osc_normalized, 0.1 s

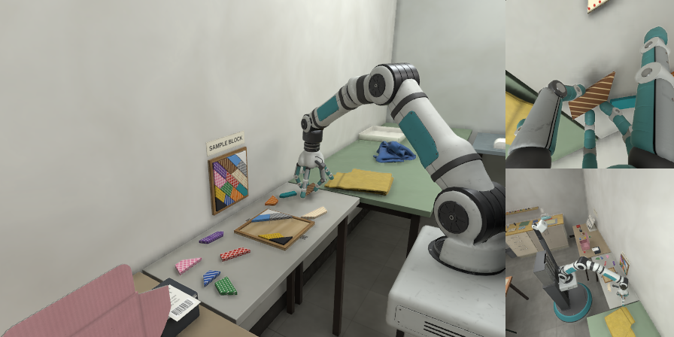R 609 -340 44, 4 -2 -100, 100 -7 4, 35, tips 0 -25 147, 107 -35 134, 15 21 147, -15 21 147, -108 -35 134. Base. Camera 48 778 542, 57 -76 -32, -81 -59 -4

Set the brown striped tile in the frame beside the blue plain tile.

[0.006, 0.087, 0.040, -0.056, -0.126, -0.051, 0.74, 0.000, 0.000, 0.000, 0.008, -0.001, -0.007, 0.000, 0.000, 0.000, 0.000, 0.000, 0.000, 0.016, 0.005, 0.013, 0.000, 0.000, 0.000]
